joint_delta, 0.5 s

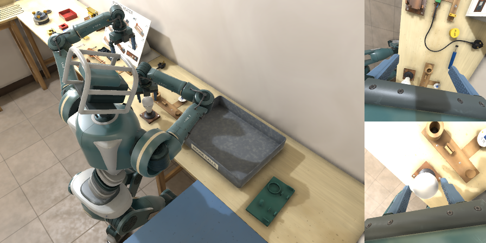R joints 95 2 -78 103 -91 94 -127, 344 101 129, 12 15 -98, 74 -67 -1, 66. L joints 139 52 -117 88 -62 105 -67, 441 325 267, -1 1 -100, 98 -17 -1, 110. Torso joints 268. Base. Camera -382 -702 1109, 53 43 -74, 60 -80 -3

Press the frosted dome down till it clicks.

R554450495377620567446452 L500500500499500500500500
